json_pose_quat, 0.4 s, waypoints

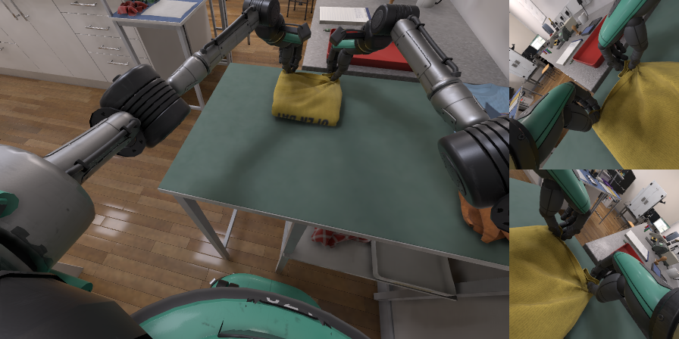R 742 -51 933, 8 3 -100, 88 46 8, 4, tips 16 41 122, 21 59 125, 4 60 125, -13 58 121, -27 60 109. L 737 83 936, 8 -3 -100, -90 43 -8, 0, tips 14 -44 122, 21 -58 125, 4 -58 125, -13 -56 121, -28 -59 109. Base. Head 15 50. Camera 121 20 1298, 53 17 -83, 26 -97 -3
{"right": {"position": [0.742, -0.051, 0.933], "rotation": [0.025, 0.517, 0.855, 0.032], "gripper": 0.004, "thumb": [0.016, 0.041, 0.122], "index": [0.021, 0.059, 0.125], "middle": [0.004, 0.060, 0.125], "ring": [-0.013, 0.058, 0.121], "little": [-0.027, 0.060, 0.109]}, "left": {"position": [0.737, 0.083, 0.936], "rotation": [0.023, -0.532, 0.846, -0.034], "gripper": 0.000, "thumb": [0.014, -0.044, 0.122], "index": [0.021, -0.058, 0.125], "middle": [0.004, -0.058, 0.125], "ring": [-0.013, -0.056, 0.121], "little": [-0.028, -0.059, 0.109]}, "base": [0.000, 0.000, 0.000], "head": [0.263, 0.872]}

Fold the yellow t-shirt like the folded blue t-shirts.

{"right": {"position": [0.750, -0.051, 0.942], "rotation": [0.040, 0.530, 0.845, 0.060], "gripper": 0.027, "thumb": [0.015, 0.025, 0.124], "index": [0.021, 0.067, 0.125], "middle": [0.004, 0.067, 0.125], "ring": [-0.013, 0.068, 0.121], "little": [-0.027, 0.069, 0.109]}, "left": {"position": [0.746, 0.084, 0.944], "rotation": [0.042, -0.543, 0.836, -0.063], "gripper": 0.027, "thumb": [0.015, -0.025, 0.125], "index": [0.021, -0.068, 0.125], "middle": [0.004, -0.068, 0.125], "ring": [-0.013, -0.067, 0.121], "little": [-0.027, -0.069, 0.109]}}
